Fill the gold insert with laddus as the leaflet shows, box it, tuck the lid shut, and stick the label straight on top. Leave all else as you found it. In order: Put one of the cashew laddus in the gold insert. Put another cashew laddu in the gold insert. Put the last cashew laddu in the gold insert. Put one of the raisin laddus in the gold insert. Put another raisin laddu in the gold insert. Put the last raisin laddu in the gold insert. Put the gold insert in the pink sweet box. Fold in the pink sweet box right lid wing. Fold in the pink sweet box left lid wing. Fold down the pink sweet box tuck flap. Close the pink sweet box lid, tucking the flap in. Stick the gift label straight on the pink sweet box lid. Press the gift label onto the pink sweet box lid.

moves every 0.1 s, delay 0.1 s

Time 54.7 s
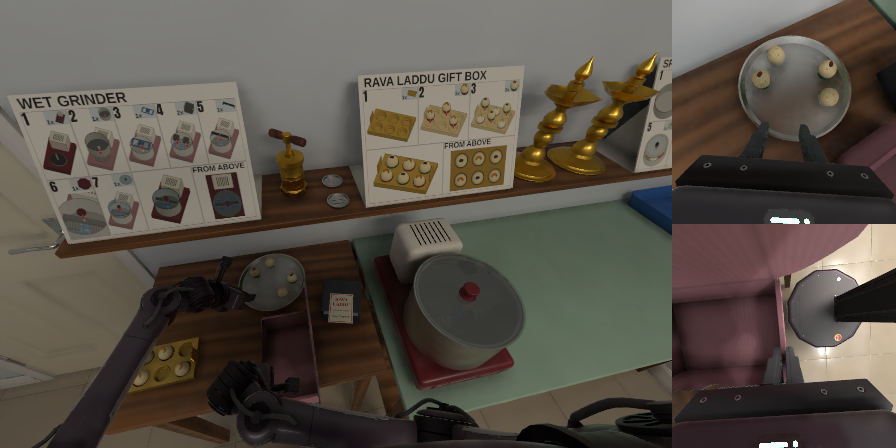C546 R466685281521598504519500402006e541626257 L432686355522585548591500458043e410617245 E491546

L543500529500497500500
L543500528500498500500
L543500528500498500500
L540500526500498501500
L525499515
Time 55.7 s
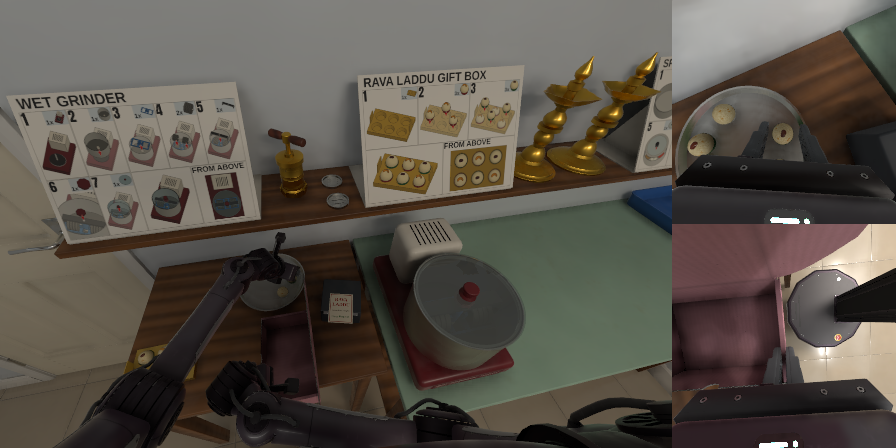C546 R466685281521598504519500402006e541626257 L462687375519586548593500463043e430615266 E491546

L502515499
L501518499
L501516499
L501509498
L501502498
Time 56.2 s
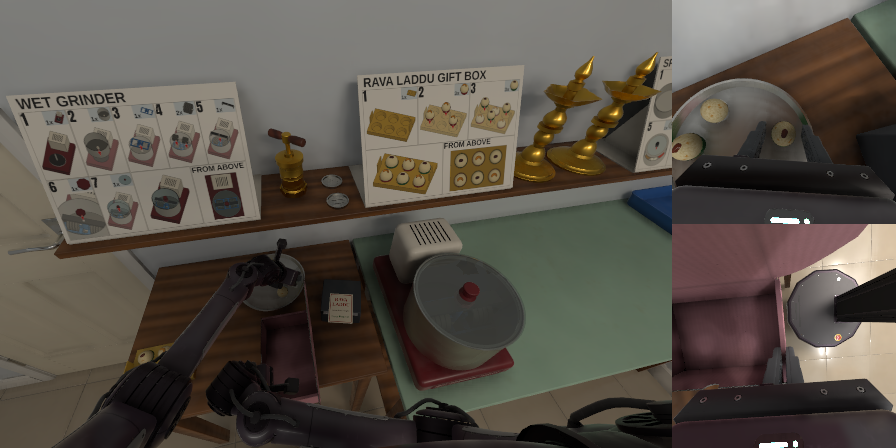C546 R466685280521598504519500402006e541626257 L462695375519586548593500463050e432614268 E491546

hold
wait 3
L500499499500500500497
hold
hold
hold
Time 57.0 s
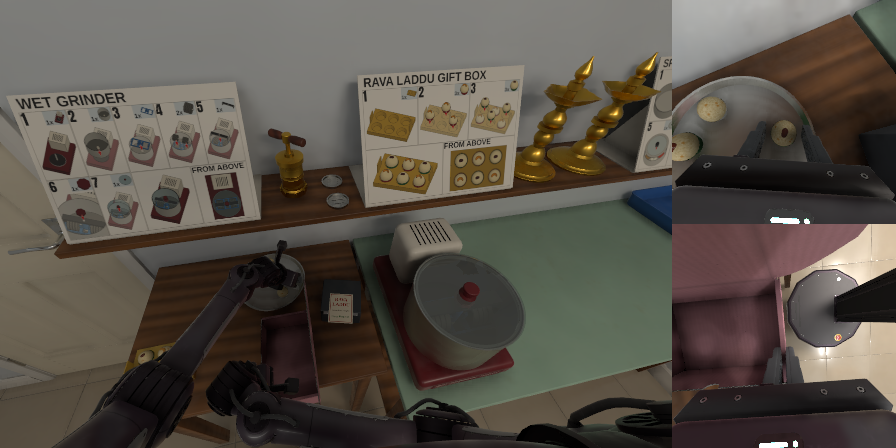C546 R466685280521598504519500402006e541626257 L462696375519586548593500463050e432614268 E491546

L501499499500500500497
hold
L501499499501500500497
hold
L501499498500500500497
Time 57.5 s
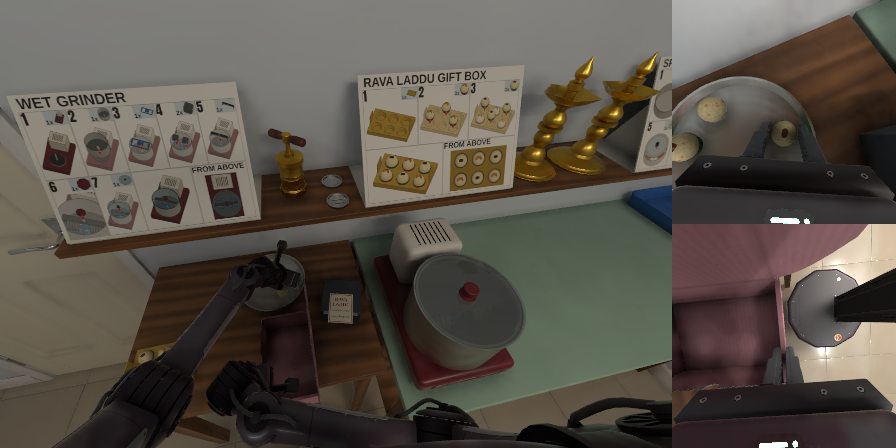C546 R466685280521598504519500402006e541626257 L462696375519585548593500463041e432614268 E491546

hold
L501498499500500500497
hold
L501499499500500500497
hold
L501490499
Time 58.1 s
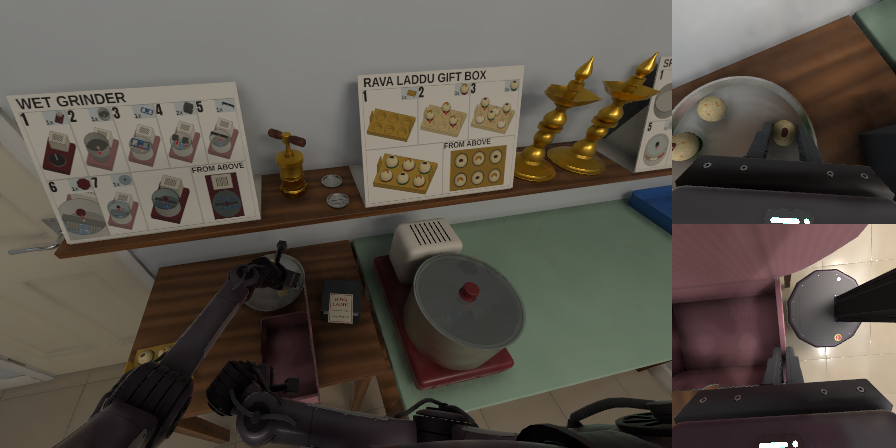C546 R466685280521598504519500402006e541626257 L462696375519586548593500463035e432614268 E491546

L501476499
L497469497500498500500
L492471492500495500500
L485481485500491500500
L477491480500486500500
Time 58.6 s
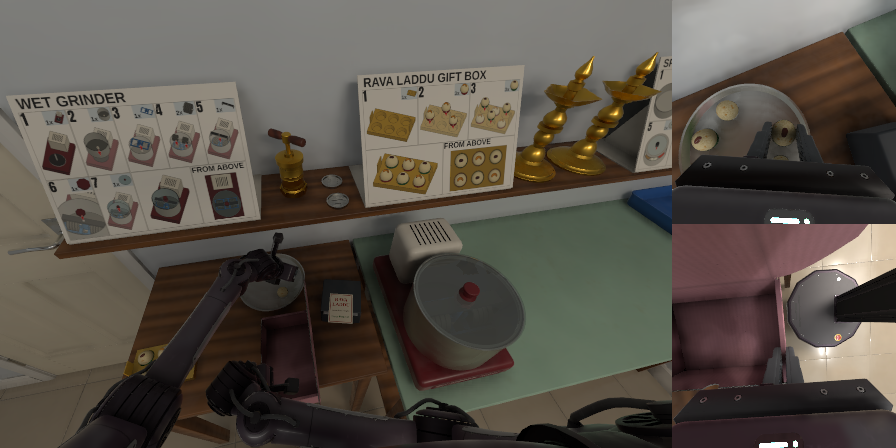C546 R466685280521598504519500402006e541626256 L460685374517586549594500467034e428616263 E491546

L472498477500483500500
L471500475500483500500
L471501475500483500500
L471501475500483501500
L471501475500483501500
